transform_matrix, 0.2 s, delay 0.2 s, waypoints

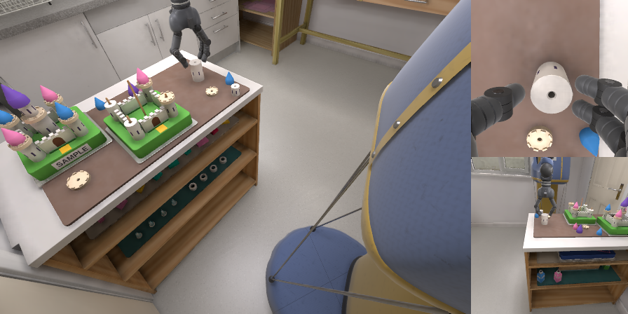R 790 -356 895, 0 0 -100, -42 -91 0, 53, tips 0 -39 177, 15 37 178, -15 37 178. Camera 250 279 1305, 32 -52 -79, -89 -45 -6
matrix: 0.905 -0.425 0.001 0.790 -0.425 -0.905 -0.001 -0.356 0.002 0.001 -1.000 0.895; gripper: 0.053; thumb: 0.000 -0.039 0.177; index: 0.015 0.037 0.178; middle: -0.015 0.037 0.178

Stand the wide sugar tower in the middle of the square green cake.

matrix: 0.909 -0.417 -0.003 0.790 -0.417 -0.909 0.003 -0.356 -0.004 -0.002 -1.000 0.878
